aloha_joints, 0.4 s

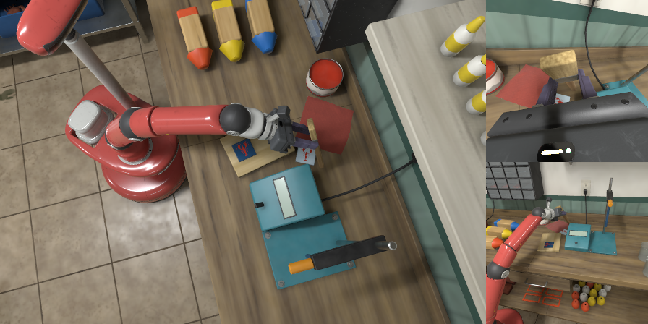R joints -4 25 25 44 -10 45 154, 726 222 1018, 85 37 -38, 51 -77 38, 39. Torso joints 174. Camera 704 -98 1866, -12 19 -97, 87 50 -1
[-0.062, 0.439, 0.443, 0.772, -0.169, 0.777, 2.687, 0.36, 0.174]

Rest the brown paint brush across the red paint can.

[-0.072, 0.416, 0.496, 0.792, -0.308, 0.753, 2.136, 0.26, 0.174]
